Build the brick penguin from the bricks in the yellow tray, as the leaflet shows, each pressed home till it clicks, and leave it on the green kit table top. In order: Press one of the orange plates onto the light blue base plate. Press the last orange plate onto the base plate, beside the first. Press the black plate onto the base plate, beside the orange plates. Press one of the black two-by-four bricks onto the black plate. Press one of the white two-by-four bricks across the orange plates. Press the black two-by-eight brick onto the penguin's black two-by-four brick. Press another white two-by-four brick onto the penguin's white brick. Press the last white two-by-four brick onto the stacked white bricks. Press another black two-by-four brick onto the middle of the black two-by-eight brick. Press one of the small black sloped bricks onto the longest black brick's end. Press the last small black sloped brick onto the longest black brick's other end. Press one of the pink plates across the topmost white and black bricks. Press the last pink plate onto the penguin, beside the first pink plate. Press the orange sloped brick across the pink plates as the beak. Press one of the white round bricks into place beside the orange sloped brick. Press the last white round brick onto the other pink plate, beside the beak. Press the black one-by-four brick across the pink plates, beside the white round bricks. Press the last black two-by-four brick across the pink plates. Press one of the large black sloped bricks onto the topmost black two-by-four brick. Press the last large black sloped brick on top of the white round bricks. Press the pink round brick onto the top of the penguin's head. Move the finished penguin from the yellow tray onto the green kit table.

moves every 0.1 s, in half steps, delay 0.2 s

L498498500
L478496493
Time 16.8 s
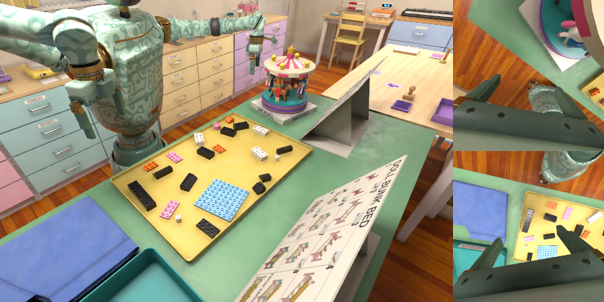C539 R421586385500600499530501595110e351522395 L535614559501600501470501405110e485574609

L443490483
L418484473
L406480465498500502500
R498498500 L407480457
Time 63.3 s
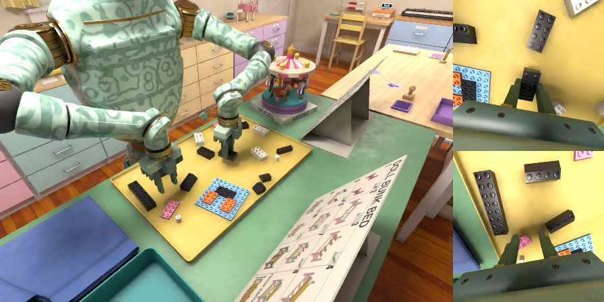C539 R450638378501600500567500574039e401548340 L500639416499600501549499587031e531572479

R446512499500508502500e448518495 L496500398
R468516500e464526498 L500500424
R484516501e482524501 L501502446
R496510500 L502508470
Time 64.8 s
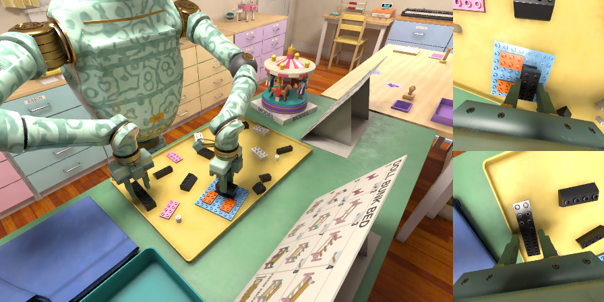C539 R432642377500600500573500568039e383553337 L499641381500600500549500587031e514573451

hold
hold
L500500502500502500500
hold
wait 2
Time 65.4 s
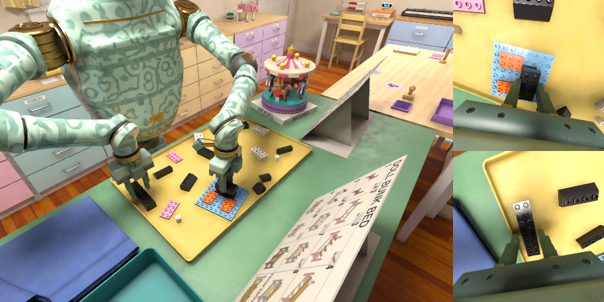C539 R432642377500600500573500568039e383553337 L499641382500600500550500587031e514573451

L498502496
L496504494
L496506494
L498506498
L500506500
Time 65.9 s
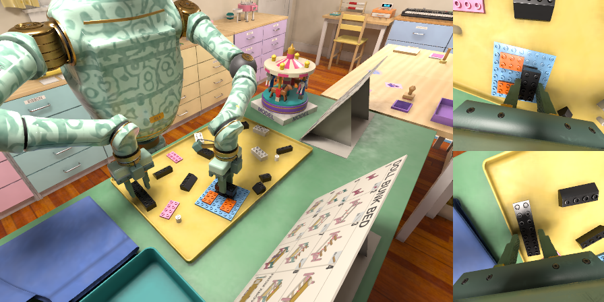C539 R432642377500600500573500568039e383553337 L499642381500600500550500587031e513574451

L500508502
L500510502
L500516502
L500522502
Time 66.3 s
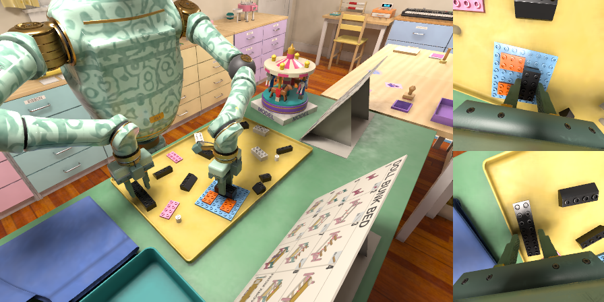C539 R432642377500600500573500568039e383553337 L499643381500600500550500587031e512574450

L500526502
L500526502
L500522502500500500500
L500520502
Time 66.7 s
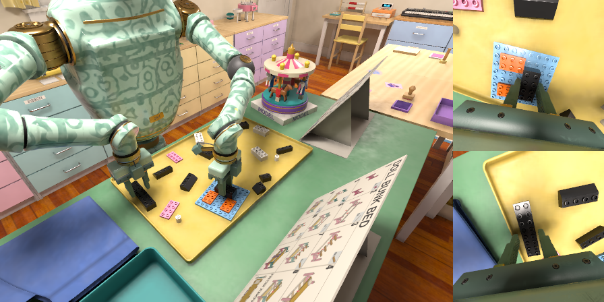C539 R431642378500600500573500568039e383553337 L499644381500600500550500587031e512575450

hold
L500518502
L500508502
L500500502500500500511
hold
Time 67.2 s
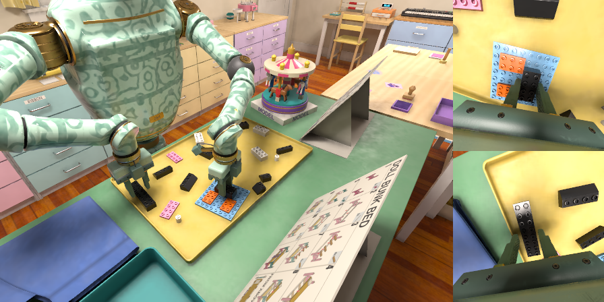C539 R431642378500600500573500568039e383553337 L499644381500600500550500586031e512575450

L500494502
L498482502
L500468500
L500464502
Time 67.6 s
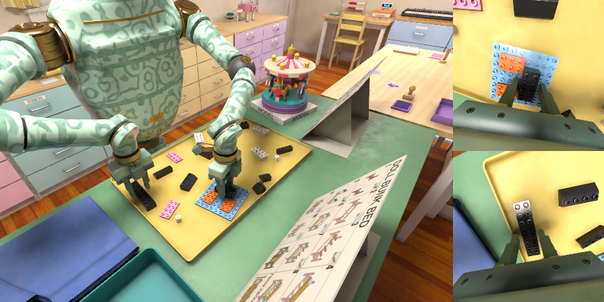C539 R432642377500600500573500568039e383553337 L499644381500600500550500586042e512575451

L504468506500496500500
L511480519502488500500
L522492535502478500500
L535500556500466500500
